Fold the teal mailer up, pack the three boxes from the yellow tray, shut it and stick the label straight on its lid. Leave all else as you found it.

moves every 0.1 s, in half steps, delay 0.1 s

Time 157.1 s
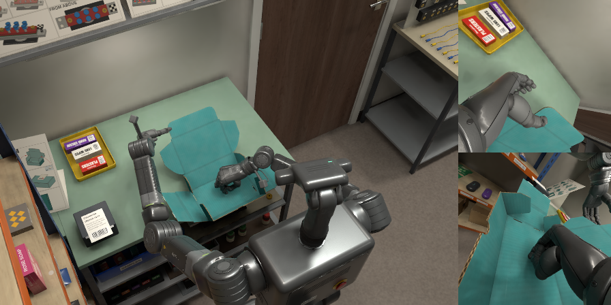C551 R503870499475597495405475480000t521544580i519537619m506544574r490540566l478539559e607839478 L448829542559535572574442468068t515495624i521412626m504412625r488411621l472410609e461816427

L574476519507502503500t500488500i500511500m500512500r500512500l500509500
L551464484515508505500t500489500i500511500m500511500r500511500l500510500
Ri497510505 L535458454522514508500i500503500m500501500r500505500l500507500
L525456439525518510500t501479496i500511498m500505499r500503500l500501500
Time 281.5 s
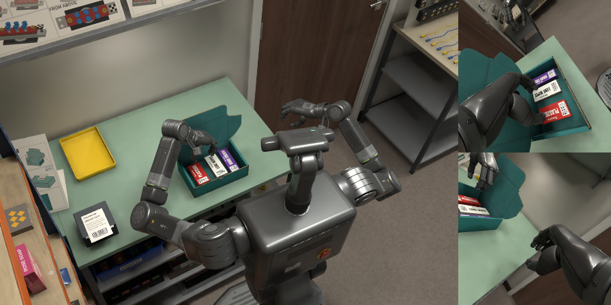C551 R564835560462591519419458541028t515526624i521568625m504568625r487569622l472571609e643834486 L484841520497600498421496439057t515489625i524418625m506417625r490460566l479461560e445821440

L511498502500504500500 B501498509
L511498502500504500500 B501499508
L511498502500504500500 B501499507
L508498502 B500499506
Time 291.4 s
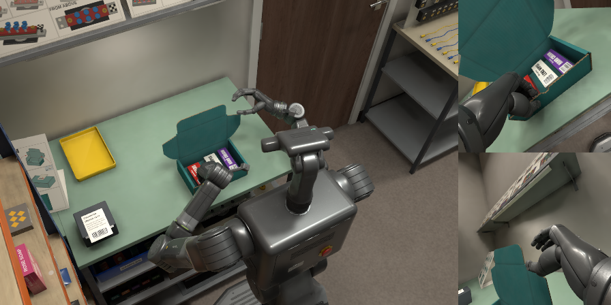C551 R512812556407518468465431563036t515522625i521572625m504572625r487573622l472574609e595848492 L493859503499600504537504407000t515460623i520448625m502449623r488451621l473450609e458843421

R442500468505500504500t500503500i500498500m500497500r500497500l500497500e491502497
R460500475513500509500t500505499i500499500m500499500e497500499
R480500484521500510500t501512497i500495499m500497499e497500499
R491502489526500514500t500501500i500501500m500499500e494500499
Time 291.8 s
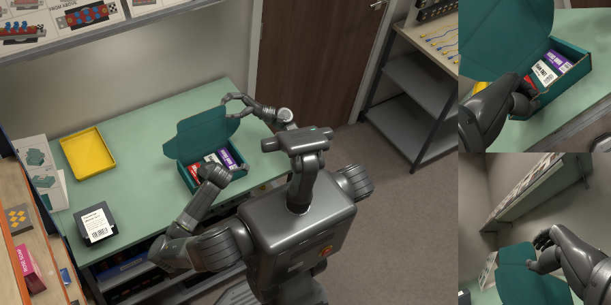C551 R504812551406516469468425558029t515527624i521571625m504570625r487570622l472572609e593848491 L493859503499600504537504407000t515460623i520448625m502449624r488451622l473450609e458843421

R494500490527500516500t500505499i500498500m500498500e494498502
R494500490527500516500t499495501m500499500e492498503
R494500490527500516500i500499500m500499500r500499500l500499500e489498505
R496502491530500517500i500498500e481498503
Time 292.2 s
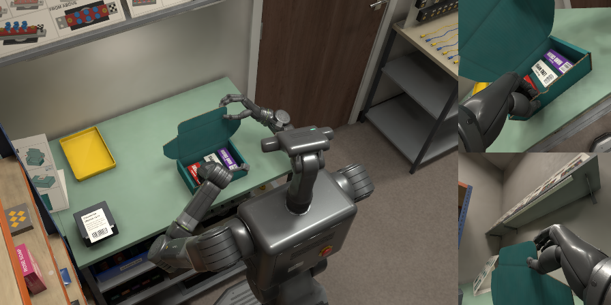C551 R503812549405512471476413543027t515527624i521569625m504569625r487569622l472571609e592848492 L493859503499600504537504407000t515460623i520448625m502449624r488451622l473450609e458843421

R500502493534500519500t500499500
R505502492536500519500t500503500i500499500
R503502491536500519500t500508499i500497500m500499500
R504504488536500519500t500509498i500497499m500498499r500496500l500496500
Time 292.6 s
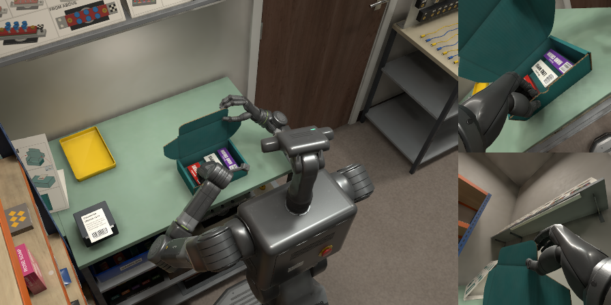C551 R503813547404506474488403522028t517526624i520570625m504568625r488569622l472571609e587847492 L493859503499600504537504407000t515460623i520448625m502449624r488451622l473450609e458843421

R504504488536498522500
R504504488536498522500i501495499r500495500l500495500
R505504490536496519500t497506499
R505506490536496519500t497508498i501494499m500499500
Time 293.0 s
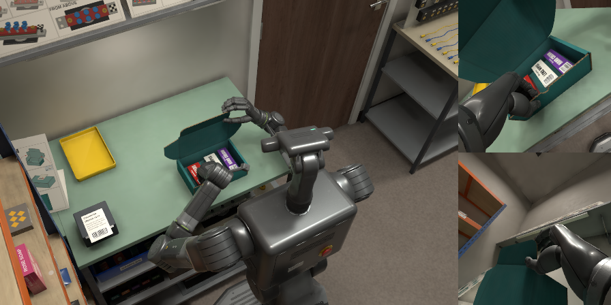C551 R505813545404499473501400498026t520528624i520571625m504567624r488564622l472566609e582845494 L493859503499600504537504407000t515460623i520448625m502449624r488451622l473450609e458843421

R503506491536494519500
R503508491538496518500
R502508492538500518500t495506499
R503510491540502517500t495505499
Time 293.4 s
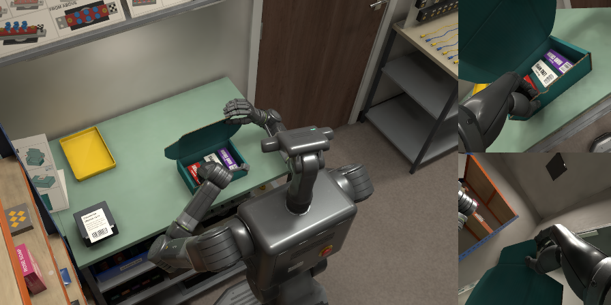C551 R506814543405495471513404475025t520529624i520572625m504566624r488563622l472565609e578840498 L493859503499600504537504407000t515460623i520448625m502449624r488451622l473450609e458843421

R501510490540504517500i500493499e496478524
R501510490540504515500t495503499i500494499e505478526
R499510491539504513500t496502500m500501501e510480527
R497512492541506512500t496501500i501495500r500502500l500502500e515480526
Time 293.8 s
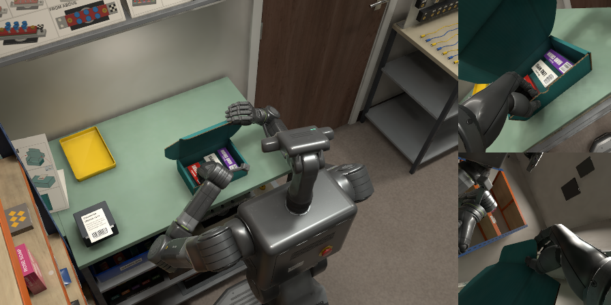C551 R507816541405492471522415451025t519529624i520572625m504566624r488563622l472565609e579837502 L493859503499600504537504407000t515460623i520448625m502449624r488451622l473450609e458843421

R496512493543506511500t496498500i501496500m500502501r500504500l500504500e517480527
R494512494541508509500t496496500m500502500r500506500l501506500e521480525
R494512494540508507500t496496500i501495500m500501500r500504500l501504500e521484522
R494514494541510505500t495497500i501495500
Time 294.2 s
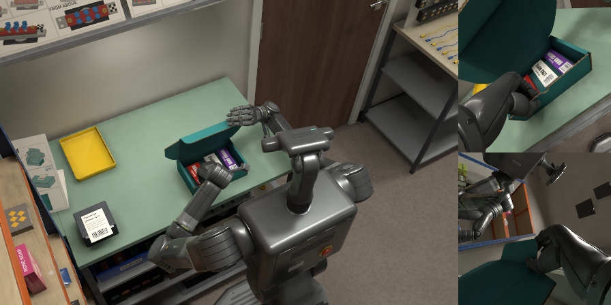C551 R507818540404492474525433430027t518527624i520571626m504568625r487568622l473570609e582833507 L493859503499600504537504407000t515460623i520448625m502449624r488451622l473450609e458843421

R494512494541510505500t495497500i502495499
R495512496542512502500
R495514496540512503500t497499500r500498500l500498500
R495516496540514503500t499505499i500497500m500499500r500499500l500499500
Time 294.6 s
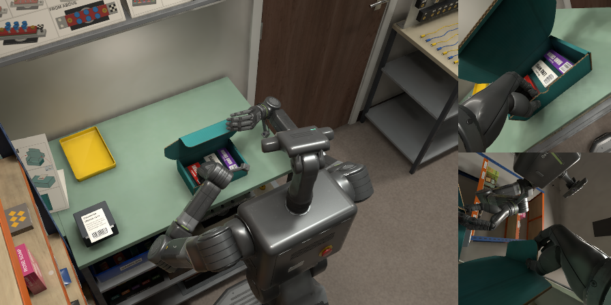C551 R507820539402496479521455413027t516526624i521567625m504568625r487568622l473570609e586833508 L493859503499600504537504407000t515459623i520448625m502449624r488451622l473450609e458843421

R495516496539516506500t500511497i500495499m500497499r500498500l500498500
R492516495537518505500t501520494i500490498m500495498
R492518495537520505500t502528489i500485495m500493497r500497500l500497500
R492522498537520505500t502530487i500483494m500493497r500496500l500496500
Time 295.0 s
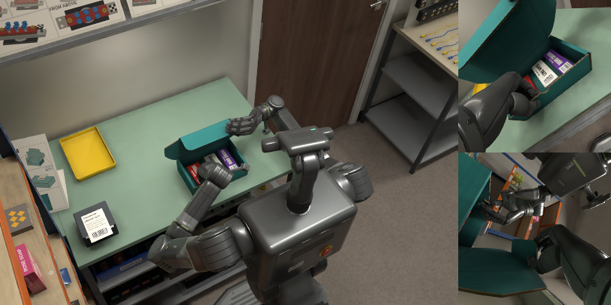C551 R506823539401496489512478403013t518536622i520564624m504563623r488566622l473568609e590836506 L493859503499600504537504407000t515460623i520448625m502449624r488451622l473450609e458843421

R494522502535518503500t501524489i500483494m500494498r500496500l500496500
R494516502524510501500t499518493i500484495m500497500r500496500l500496500
Rt498513495i500486496r500497500l500497500
R496502500503502501500t497509497i500488497m500501501r500497500l500497500
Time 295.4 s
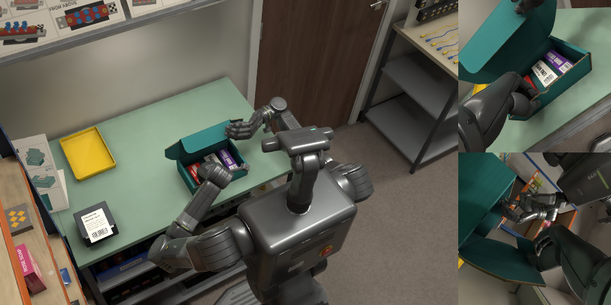C551 R506825539400495495505495400006t519540621i521563624m504558622r488561622l473563609e592838504 L493859503499600504537504407000t515460623i520448625m502449624r488451622l473450609e458843421

Rt496504499i500492499m500503502
Rt496500500i500494499m500504502
Rt495498501i500497500m500504502
Rt496497501i501498500
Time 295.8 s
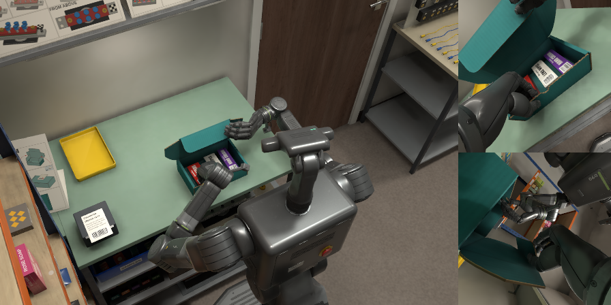C551 R506825539400495496505495400011t517536623i520562625m504562624r488560622l473562609e592838504 L493859503499600504537504407000t515459623i520448625m502449624r488451622l473450609e458843421

Rt497498501i501500500
R497496499489498498500t499500500e502496503
R497490499473494496500t501502499i500501500m500499500
R501486502462490496500t501502499m500500499r500501500l500501500
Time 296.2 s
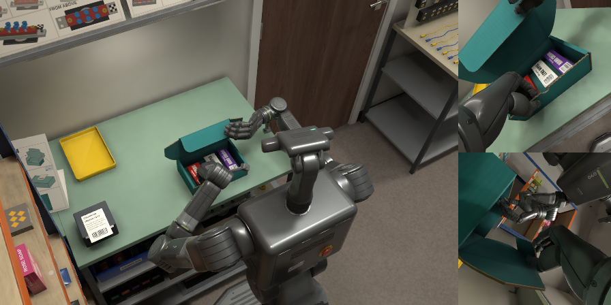C551 R506825539400496495506487401013t517534623i521562625m504563625r488560622l473562609e592837505 L493859503499600504537504407000t515459623i520448625m502449624r488451622l473450609e458843421

R505486504459488495500t500502499m500499499
R510486508461486494500t500500499i500501500m500501500
R512486511461486494500t499497500i500502500m500503501r500503500l500503500
R516488514460484493500t498489501i500507500m500507501r500511500l500509500
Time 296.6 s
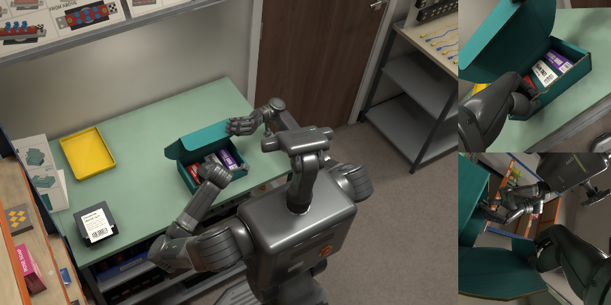C551 R507822540401496487514462409015t518535622i520566625m504563624r488561622l473563609e589836506 L493859503499600504537504407000t515459623i520448625m502449624r488451622l473450609e458843421

R520488516461484492500t498493502i500503500m500503501r500506500l500506500
R526488519461486492500t498491501i501507499m500506500r500509500l500509500
R531490523460488493500i501505499m500504500r500504500
R539490527460490493500t499496500m500504500
